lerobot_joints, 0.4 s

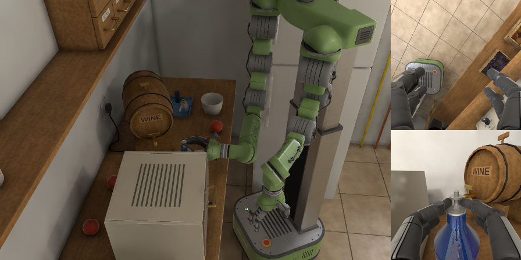R joints -56 9 15 62 -57 -105 -144, 541 32 187, 86 -51 0, -51 -86 1, 11, tips 19 -13 147, 18 14 146, -18 41 146, -18 -38 147. L joints 41 -26 78 56 127 139 -89, 372 448 131, 0 0 -100, 100 9 0, 106, tips 18 61 147, 18 -61 147, -18 -61 147, -18 60 146. Torso joints 820. Base. Camera 871 1171 1286, -24 -72 -65, -94 35 -4
{"right_j1.pos": -55.6, "right_j2.pos": 9.3, "right_j3.pos": 15.3, "right_j4.pos": 62.2, "right_j5.pos": -57.2, "right_j6.pos": -104.6, "right_j7.pos": -144.2, "right_grip.pos": 9, "right_thumb_x.pos": 18.6, "right_thumb_y.pos": -13.0, "right_thumb_z.pos": 146.6, "right_index_x.pos": 18.4, "right_index_y.pos": 14.1, "right_index_z.pos": 146.5, "right_middle_x.pos": -18.4, "right_middle_y.pos": 41.5, "right_middle_z.pos": 146.4, "right_ring_x.pos": -18.4, "right_ring_y.pos": -38.5, "right_ring_z.pos": 146.5, "left_j1.pos": 40.6, "left_j2.pos": -26.0, "left_j3.pos": 78.5, "left_j4.pos": 56.0, "left_j5.pos": 126.8, "left_j6.pos": 138.9, "left_j7.pos": -88.6, "left_grip.pos": 84, "left_thumb_x.pos": 18.4, "left_thumb_y.pos": 61.0, "left_thumb_z.pos": 146.6, "left_index_x.pos": 18.4, "left_index_y.pos": -60.9, "left_index_z.pos": 146.6, "left_middle_x.pos": -18.4, "left_middle_y.pos": -60.9, "left_middle_z.pos": 146.6, "left_ring_x.pos": -18.4, "left_ring_y.pos": 60.4, "left_ring_z.pos": 146.5, "t1.pos": 819.8, "forward.pos": 0.0, "left.pos": 0.0, "turn_left.pos": 0.0}

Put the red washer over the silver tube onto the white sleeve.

{"right_j1.pos": -55.6, "right_j2.pos": 9.3, "right_j3.pos": 15.3, "right_j4.pos": 62.2, "right_j5.pos": -57.2, "right_j6.pos": -104.6, "right_j7.pos": -144.2, "right_grip.pos": 33, "right_thumb_x.pos": 18.6, "right_thumb_y.pos": -29.0, "right_thumb_z.pos": 146.6, "right_index_x.pos": 18.4, "right_index_y.pos": 28.6, "right_index_z.pos": 146.8, "right_middle_x.pos": -18.4, "right_middle_y.pos": 44.0, "right_middle_z.pos": 146.4, "right_ring_x.pos": -18.4, "right_ring_y.pos": -40.0, "right_ring_z.pos": 146.6, "left_j1.pos": 40.6, "left_j2.pos": -26.0, "left_j3.pos": 78.5, "left_j4.pos": 56.0, "left_j5.pos": 126.8, "left_j6.pos": 138.9, "left_j7.pos": -88.6, "left_grip.pos": 84, "left_thumb_x.pos": 18.4, "left_thumb_y.pos": 61.2, "left_thumb_z.pos": 146.6, "left_index_x.pos": 18.4, "left_index_y.pos": -60.7, "left_index_z.pos": 146.4, "left_middle_x.pos": -18.4, "left_middle_y.pos": -60.7, "left_middle_z.pos": 146.4, "left_ring_x.pos": -18.4, "left_ring_y.pos": 60.7, "left_ring_z.pos": 146.4, "t1.pos": 819.8, "forward.pos": 0.0, "left.pos": 0.0, "turn_left.pos": 0.0}
